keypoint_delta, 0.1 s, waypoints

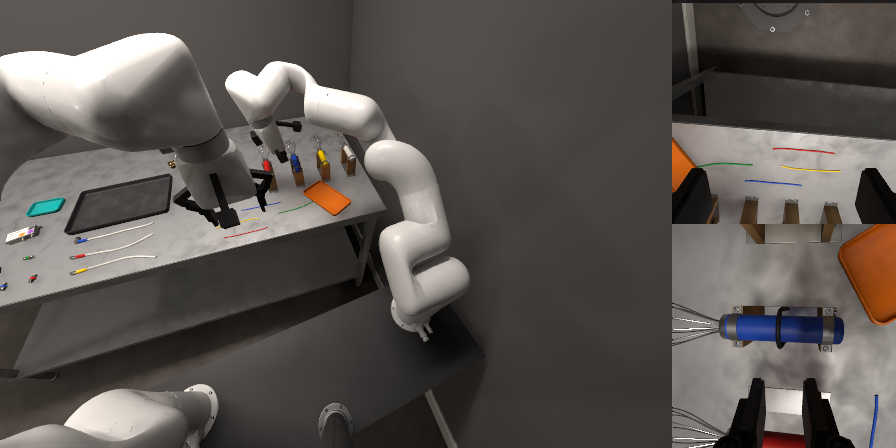R -199 506 689, 19 96 20, 32 14 -94, 25. L -202 356 297, 0 100 0, -92 0 -39, 89. Camera 647, 0 81 59, 100 0 0

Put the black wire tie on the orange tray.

R508532510500500502500501502 L500500500
